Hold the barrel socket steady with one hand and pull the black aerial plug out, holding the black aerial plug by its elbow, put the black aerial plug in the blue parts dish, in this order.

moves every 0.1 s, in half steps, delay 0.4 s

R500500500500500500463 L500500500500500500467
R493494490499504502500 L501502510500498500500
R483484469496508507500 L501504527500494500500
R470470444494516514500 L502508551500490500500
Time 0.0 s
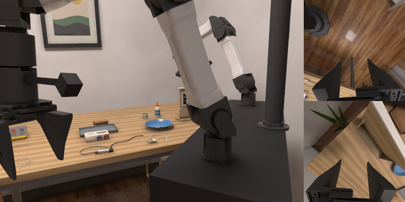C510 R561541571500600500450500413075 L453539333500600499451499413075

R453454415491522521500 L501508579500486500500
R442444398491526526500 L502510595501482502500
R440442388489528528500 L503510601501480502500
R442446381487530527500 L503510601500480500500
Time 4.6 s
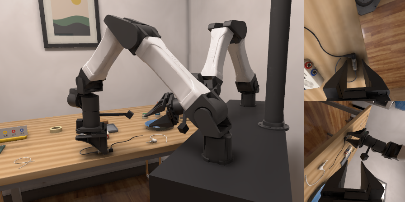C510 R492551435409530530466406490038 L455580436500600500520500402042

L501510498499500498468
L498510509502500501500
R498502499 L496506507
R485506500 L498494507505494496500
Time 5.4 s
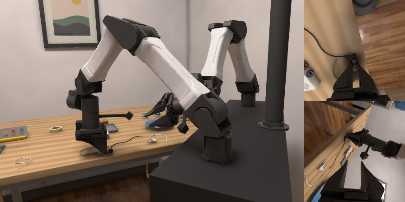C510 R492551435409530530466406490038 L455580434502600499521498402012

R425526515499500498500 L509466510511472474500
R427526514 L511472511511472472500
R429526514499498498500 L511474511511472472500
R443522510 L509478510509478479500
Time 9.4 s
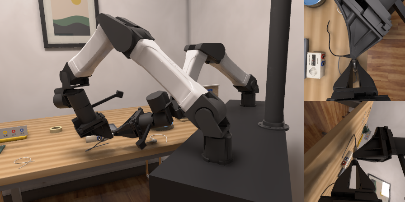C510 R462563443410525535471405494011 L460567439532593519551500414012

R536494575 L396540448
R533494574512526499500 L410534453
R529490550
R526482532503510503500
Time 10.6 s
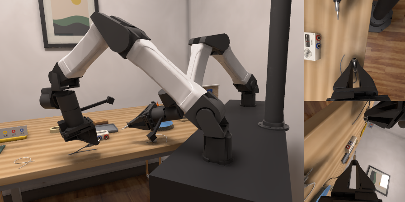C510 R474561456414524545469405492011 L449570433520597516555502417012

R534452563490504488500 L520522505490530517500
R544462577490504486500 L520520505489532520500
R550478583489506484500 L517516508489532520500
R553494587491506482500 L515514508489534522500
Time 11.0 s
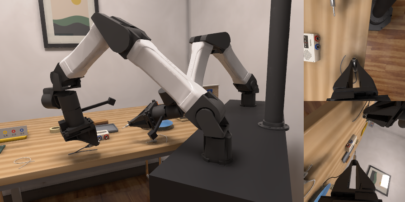C510 R475560458415525546468406493011 L449570433518597514553503415012

R555504586490504480500 L515516508491532519500
R553510587489504482500 L514520506494522514500
R553516587487504483500 L509524504498512507500
R551526585487504485500 L505520503
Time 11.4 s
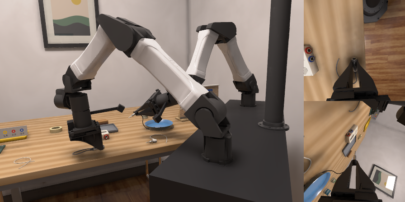C510 R481552470418535546461408499011 L453576434509599505535501406012

R550536582489504484500 L503514503
R546550576492504486500
R542558569492504488500 L504508499498502499528
R535554559493504490500
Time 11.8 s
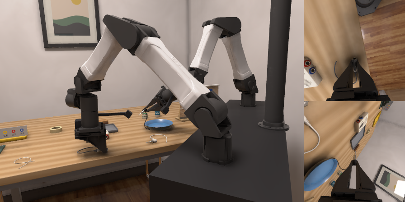C510 R490554486424546546451413505011 L455579435501600500522500402012

R530548548493502491500 L505504496
R522538535496502493500 L507490494
R517530524496500495500 L505468495
R510520514 L488432493
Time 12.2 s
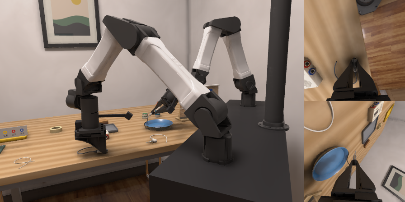C510 R498561499430555545443418511011 L454580436500600501521501402018

R507512509 L472400495499502502500
L459394495
L458410491
L471438492
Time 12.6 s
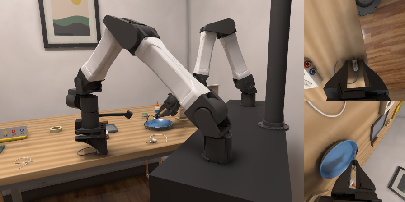C510 R502567505433559544440421514011 L455579435501600500521500402040

L482462495
hold
hold
R507520502499500498500
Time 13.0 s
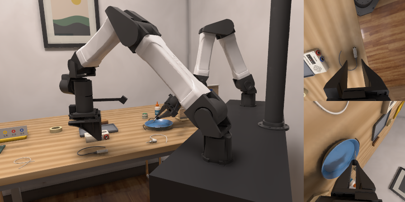C510 R502569507433560544440421515011 L450565434502600499520499402040

R509534504
R511542503499502496500
R511534501
R507524502
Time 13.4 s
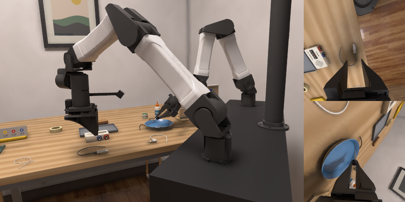C510 R502569507433560544440421515011 L449561434502600499521499402040

R505516505
hold
hold
hold
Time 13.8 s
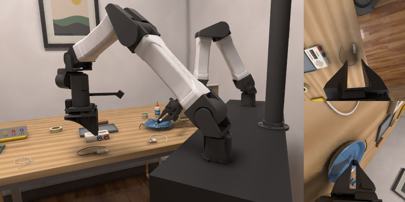C510 R504575506434561544439423515011 L449561434502600499521499402040

R509512502501500496520
hold
hold
R509510502
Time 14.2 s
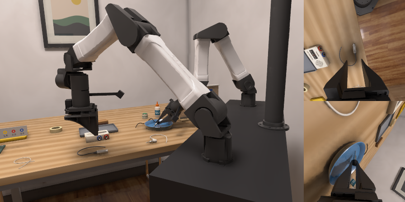C510 R503575507433560544440421515011 L449561434502600499521499402040

R512506499
R520496497
R524474491
R527444486
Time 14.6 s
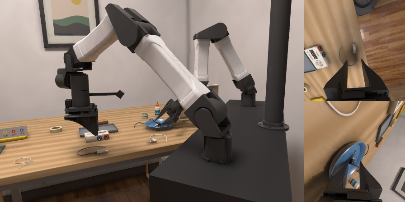C510 R503575507433560544440422515031 L449561434502600499521499402040

R521418486
R516404489
R513410494
R510428497
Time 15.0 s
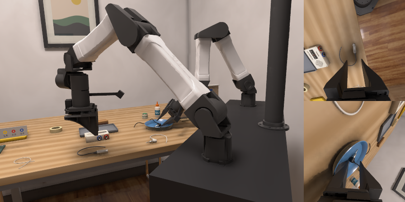C510 R506575506434561544438423515031 L449561434502600499521499402040

R506450500
hold
R499484498
hold
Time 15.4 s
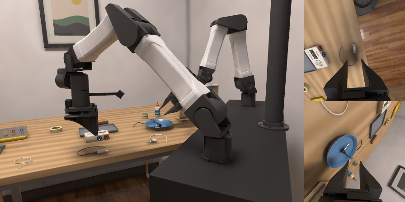C510 R509559504433560544439422515031 L449561434502600499521499402040

hold
hold
hold
hold
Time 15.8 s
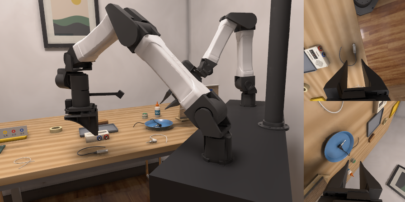C510 R510554504434561544438423515031 L449561434502600499521499402040

hold
hold
hold
hold
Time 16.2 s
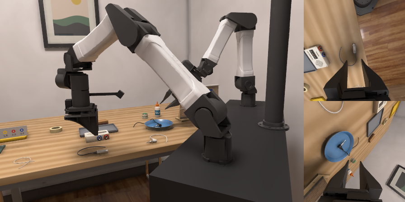C510 R510554504434561544438423515031 L449561434502600499521499402040

hold
hold
hold
hold
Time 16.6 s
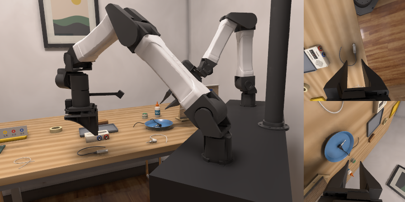C510 R510554504434561544438423515031 L449561434502600499521499402040

done
